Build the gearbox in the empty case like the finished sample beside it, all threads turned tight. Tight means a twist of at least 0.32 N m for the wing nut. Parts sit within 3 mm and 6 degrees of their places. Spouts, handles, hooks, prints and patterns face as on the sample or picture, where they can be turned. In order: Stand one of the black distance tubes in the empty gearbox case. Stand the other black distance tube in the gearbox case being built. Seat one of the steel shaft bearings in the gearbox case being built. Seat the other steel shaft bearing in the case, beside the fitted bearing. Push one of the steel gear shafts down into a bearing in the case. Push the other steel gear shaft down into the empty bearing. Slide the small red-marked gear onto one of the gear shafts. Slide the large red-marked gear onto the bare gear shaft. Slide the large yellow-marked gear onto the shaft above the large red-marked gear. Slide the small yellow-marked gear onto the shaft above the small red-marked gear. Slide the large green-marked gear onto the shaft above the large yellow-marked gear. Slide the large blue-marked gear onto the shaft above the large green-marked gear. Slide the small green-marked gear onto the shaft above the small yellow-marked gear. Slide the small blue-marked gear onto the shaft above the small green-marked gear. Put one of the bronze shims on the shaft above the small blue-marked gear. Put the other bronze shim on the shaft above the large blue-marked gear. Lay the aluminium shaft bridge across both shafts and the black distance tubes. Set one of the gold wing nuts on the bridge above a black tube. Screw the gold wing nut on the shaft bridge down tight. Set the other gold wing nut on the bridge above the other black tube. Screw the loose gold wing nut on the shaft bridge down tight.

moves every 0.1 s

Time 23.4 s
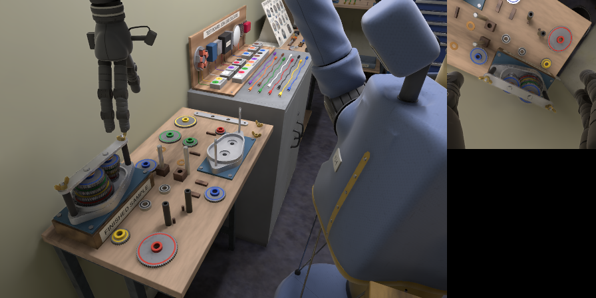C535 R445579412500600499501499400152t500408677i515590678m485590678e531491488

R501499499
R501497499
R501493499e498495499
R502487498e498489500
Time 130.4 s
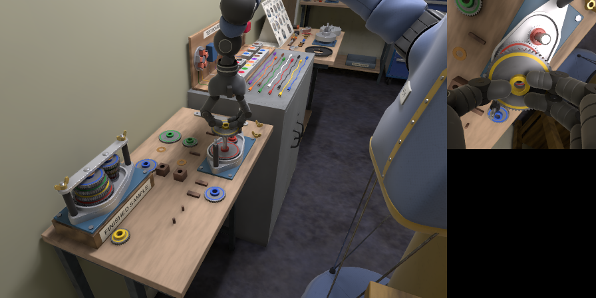C535 R503627466500600501599500513016t500476659i515515661m485514661e548503554

R501498498499501501500
R500499499498501501500
R500501499498501501500
R500504499498501502500
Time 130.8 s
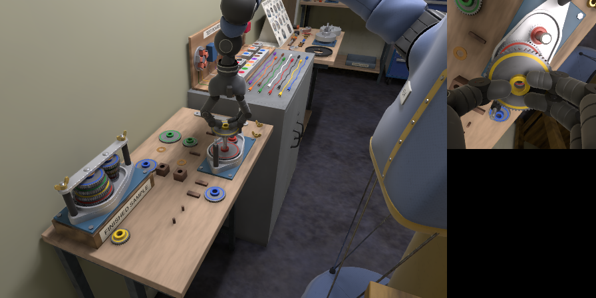C535 R503628465499600499599501511016t500476659i515515661m485514661e549505556

R500507498
R500511498
R500518499e493514500
R500524499e492516501
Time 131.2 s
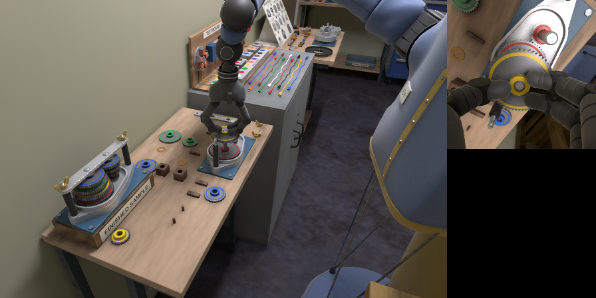C535 R502632465497600498599503511016t500476659i515515661m485514661e547509557

R500524499e492517501
R501520499i500485491m500482488e494515502
R501514500e496512502
R501509499t500515492i500488493m500486491e498508502
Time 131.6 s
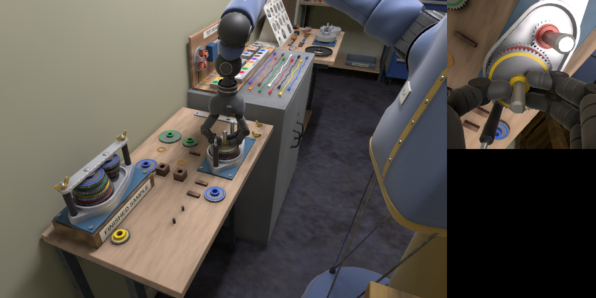C535 R502644466498600498599503511016t500476659i515515661m485514661e544515557

Rt500505497i500496498m500495497
R501497499t500499500i500501500m500501500
Rt500498500i500502500m500502500
Rt500496500i500504500m500504500
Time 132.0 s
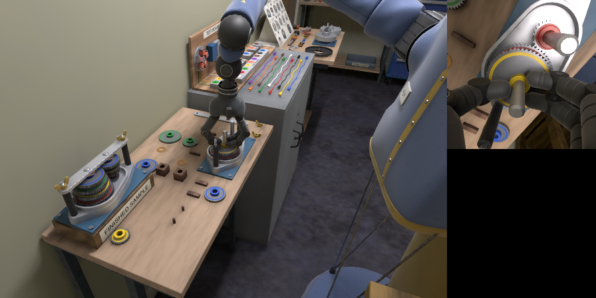C535 R502645466497600498599503511018t500475659i515516661m485515661e544515557

Rt500493500i500510500m500511500
Rt500497500
Rt500500499i500506499m500507499
R501498498t500502499
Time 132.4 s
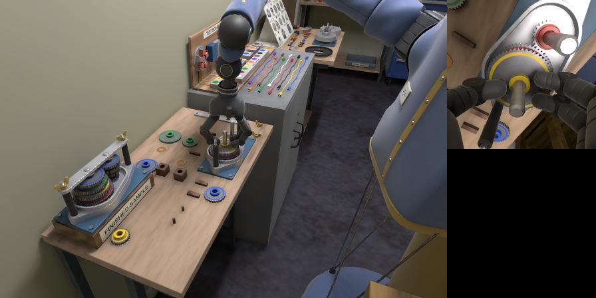C535 R502645466497600498599503511032t500471659i515525661m485525661e544515557

R501493499t500502500
R501486499
R501475499
R501467499
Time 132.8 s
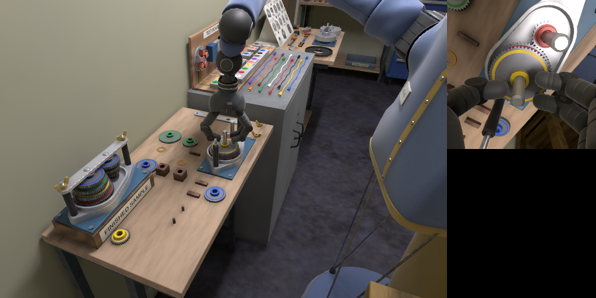C535 R502639465497600498599503511031t500472659i515526660m485526660e546512557

R499465498e511481501
R498470495500501499500t500498500i500502500m500502500e507483498
R493478489500506499500e499489492
R487486483500511500500i500502500m500502500e490495485
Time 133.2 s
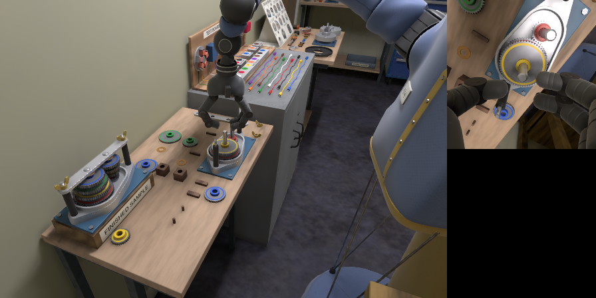C535 R501627464498600497600503507033t500471659i515527660m485527660e549504556

R482492477501515500500e483498479
R479494473501517500500e479500475
R478497470500518500500e478502473
R477498470500519500500
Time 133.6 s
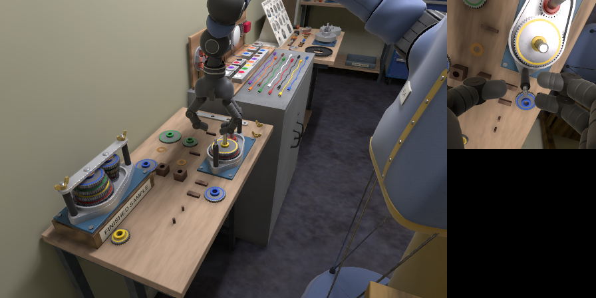C535 R492624453498600499599502483035t500471659i515528660m485528660e540503544

R477500470500520500500
R477501470500519500500
R477502471500519500500
R477503471500519500500e479509470
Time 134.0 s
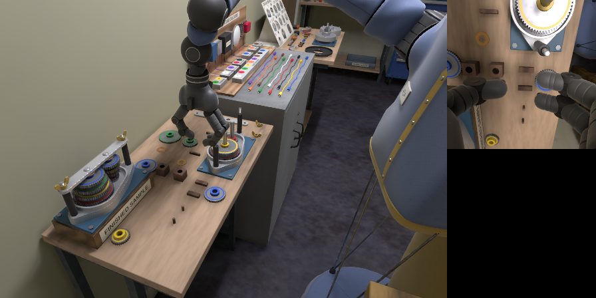C535 R481625441499600500589501455035t500471659i515528660m485528660e530506532

R476503470500519501500e481508471
R476503470500519501500e481510471
R477504471500519501500e482512471
R477504471500519500500e485502466
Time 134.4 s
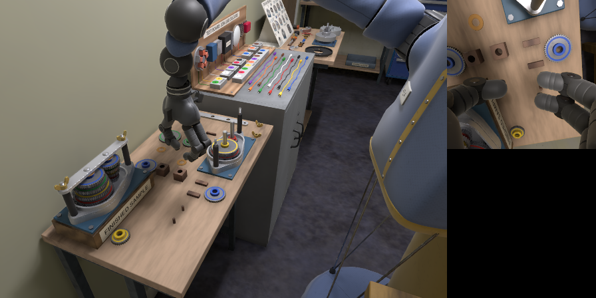C535 R471627429499600500573501432035t500471659i515528660m485528660e522509518

R476505472500519500500e488497463
R476504471500519501500e487503466
R477506471500519501500e485513469
R477506471500519501500e485517470
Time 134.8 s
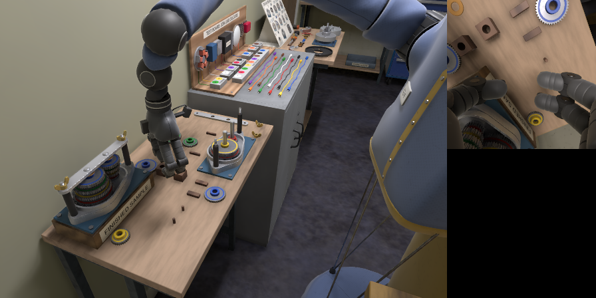C535 R460630417500600501551501414035t500471659i515528660m485528660e516510503

R477508471500519501500e486518469
R476508470499519501500e486520468
R477508470499519500500e488515464
R477509470500519500500e492507459
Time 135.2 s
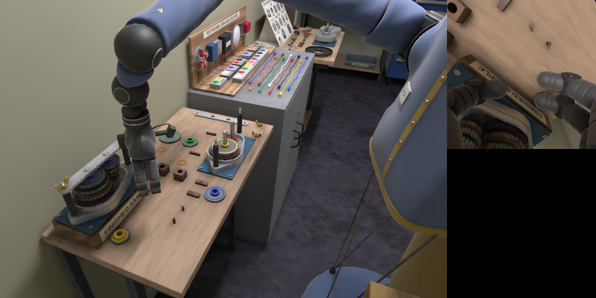C535 R449634405501600500524500403035t500471659i515528660m485528660e511517488

R477509470500519501500e492510459
R477510470500519501500e491519462
R477513472500519501500e491525464
R479515472500518501500e492527464
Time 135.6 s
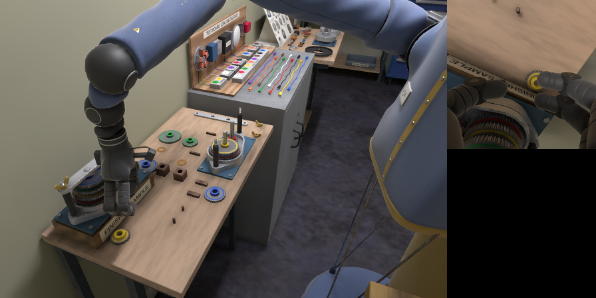C535 R439639392501600500495500400035t500471659i515528660m485528660e508523471

R483517476500515501500e493527467
R487519482500512501500e495524475
R493523490
R498524496499502501500
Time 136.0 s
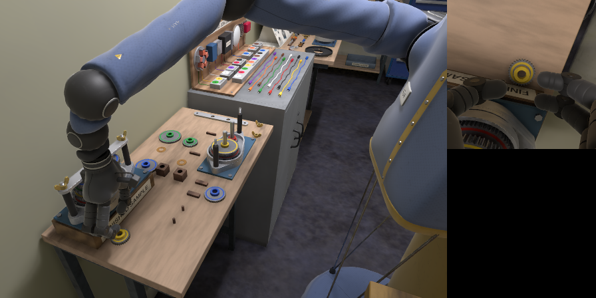C535 R432647385501600500478501403035t500471659i515528660m485528660e505532460

R501520499
R501513501500500501500
R502506500
R502501499
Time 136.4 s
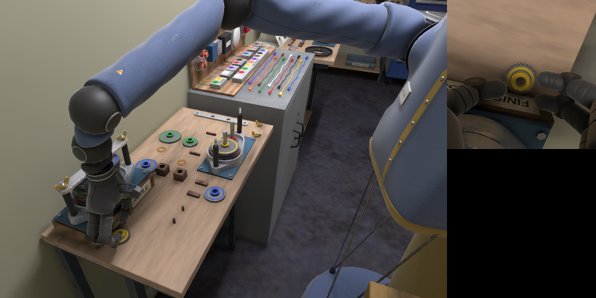C535 R432654385500600500477500403035t500471659i515528660m485528660e504537460

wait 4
R501499500
hold
hold
R501499500
R500502500
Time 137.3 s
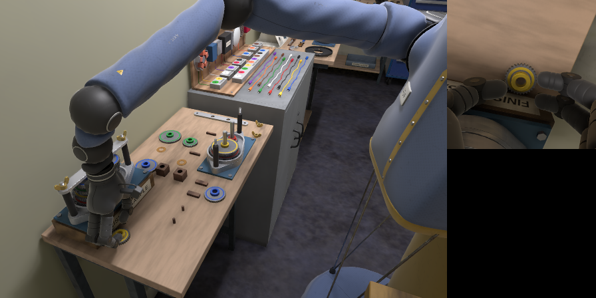C535 R432654385500600500478500403035t500471659i515528660m485528660e504537461

R500506500
R500508500
R500507500t500505500i500496500m500496500
R501504500t500506500i500495500m500495500
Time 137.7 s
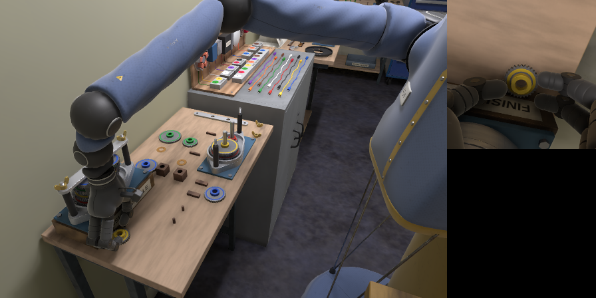C535 R432658385500600500478500403033t500472659i515527660m485527660e504539460

R501502500i500495500m500495500
Rt500503500i500495500m500495500
R501500499t500502500i500495500m500495500
Rt500502500i500495500m500495500
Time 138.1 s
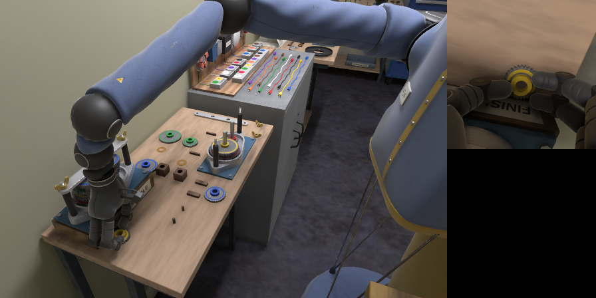C535 R432659385500600500478500403021t500477659i515521660m485521660e504540460

Rt500498500i500495500m500495500
Ri500495500m500495500
Ri500501500m500495500
Ri500502500m500495500
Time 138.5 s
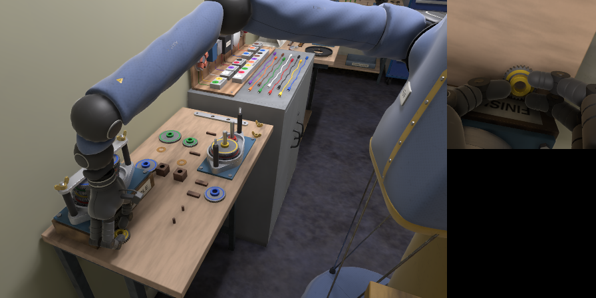C535 R432659385500600500478500403018t500475659i515517660m485515660e504540460

Rt500504499i500498499m500499499
Rt500508497i500494498m500497498
Rt500511495i500491496m500494496
Rt500507497i500493497m500495497
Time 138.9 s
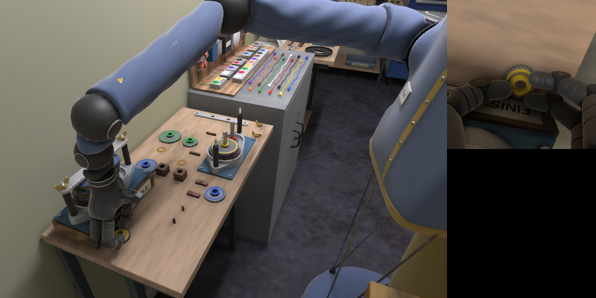C535 R432659385500600500478500403017t500477659i515517660m485515660e504540460

R501497500
R501495500
R501492500
R501488499
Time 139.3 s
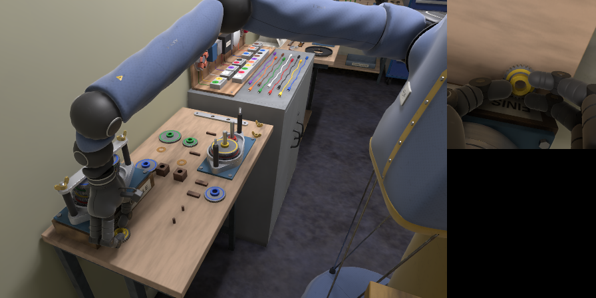C535 R432657385500600500478500403017t500477659i515517660m485515660e504539461

R501483499
R501477499e503487498
R501472500t500509496i500492496m500494496
R502468501i500491496m500493496
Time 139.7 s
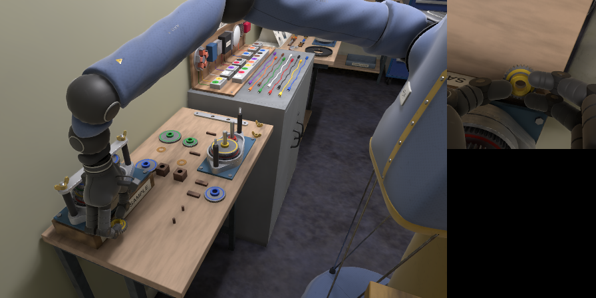C535 R432647385500600500478500403017t500477659i515517660m485515660e505533461

R506471505500498500500t500510495
R510476511500495500500
R517479522500491500500
R524480530500487500500e507477538
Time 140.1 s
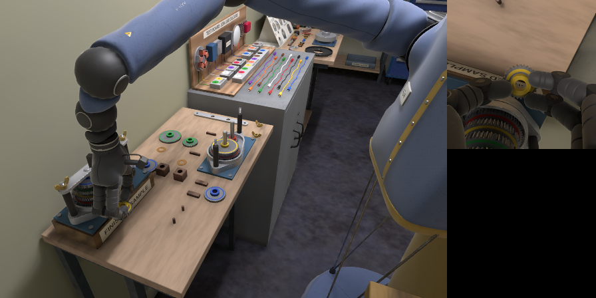C535 R437637392499600500487500401017t500477659i515517661m485515660e507525469

R529480537500484500500e510475545
R533482540500482499500e512476547
R534485541500482499500
R534487540500482499500
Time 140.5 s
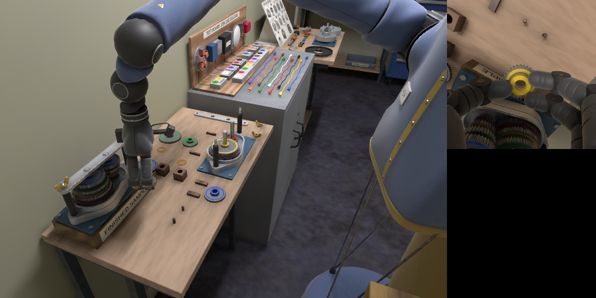C535 R449631406499600499510500400017t500477659i515517661m485515660e513513490

R534488540501481499500
R534488540501481499500
R535489540501481499500e520484542
R534490541500482499500e522484542
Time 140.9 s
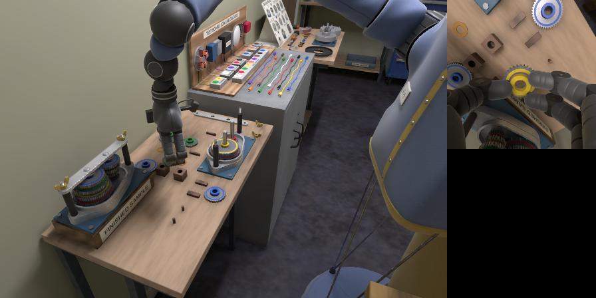C535 R465626426498600500540500408017t500477659i515517661m485515660e521506510

R534491541500482498500e523486541
R534492541501481498500e524488541
R533493541501481499500e526490540
R533492541500482499500e528491541
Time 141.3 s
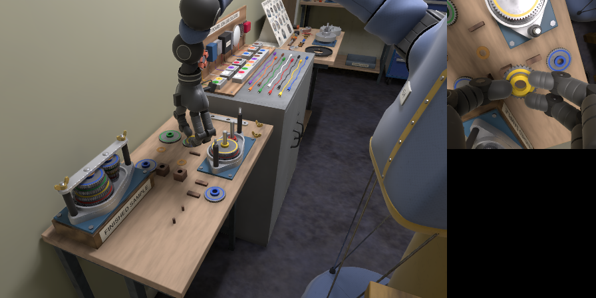C535 R478624442499600499561500421017t500477659i515517661m485515660e532499529

R534494542500482499500e529493541
R533494542501481499500e530494539
R533496541501481499500e531496538
R533497541501482499500e533497538
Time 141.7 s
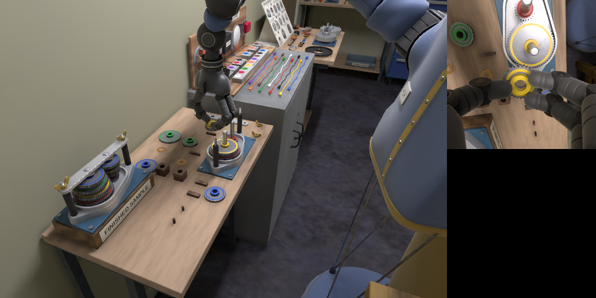C535 R494622462499600499582500443017t500477659i515517661m485515660e546496546

R533499541501482499500e533500538
R532501539501482499500e533503537
R527505533500485499500e528505530
R521507525500489499500
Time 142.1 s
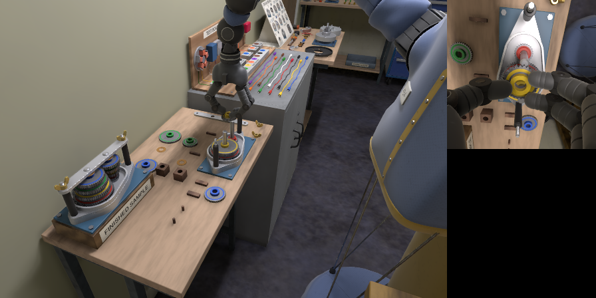C535 R506624478500600499594500465017t500477659i515517661m485515660e560496561

R513509514501493500500i500490495
R506509505
hold
hold
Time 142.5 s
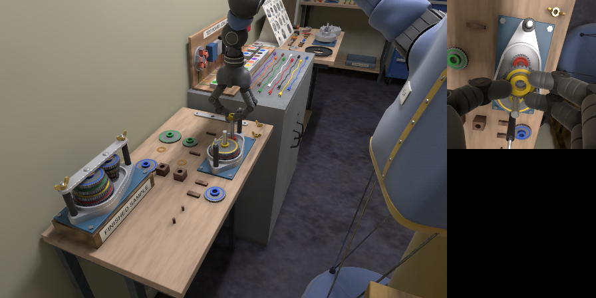C535 R508627481500600499595500469017t500477659i515517661m485515660e562499565

hold
hold
R501499499
hold
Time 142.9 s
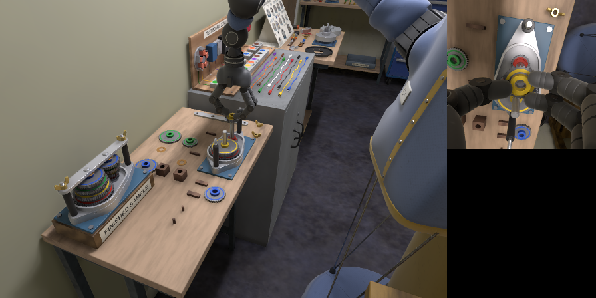C535 R509627481500600499595500469017t500477659i515517661m485515660e562499565

R500499498
hold
R501499498
hold
hold
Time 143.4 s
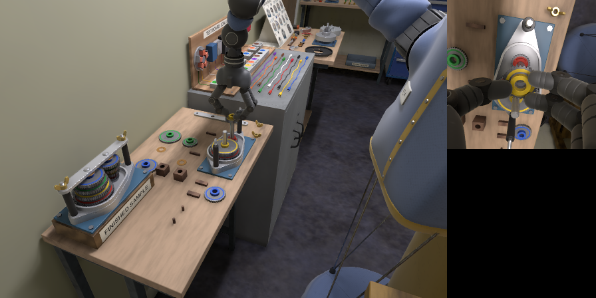C535 R509627481500600499595500469017t500477659i515517661m485515660e562499564

hold
R501498498501500500500
R500499498502500500500
R500501498503500501500
R501505498503500501500
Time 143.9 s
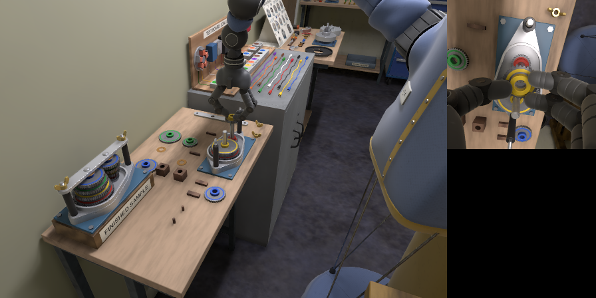C535 R508628480499600502595501469017t500477659i515517661m485515660e560498563

R501509499
R501512499
R501519500
R502525500e490515501
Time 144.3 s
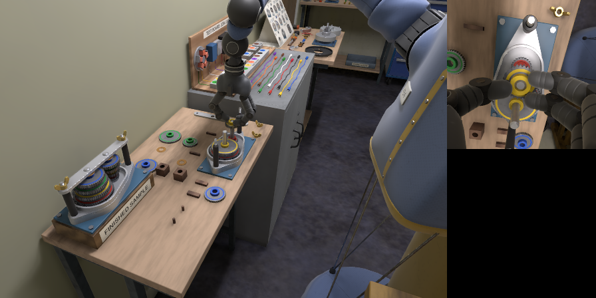C535 R508634481499600503595502469017t500477659i515517661m485515660e557502562

R502525500
R501521500
R501515499
R501509499t500507497i500492496m500495497
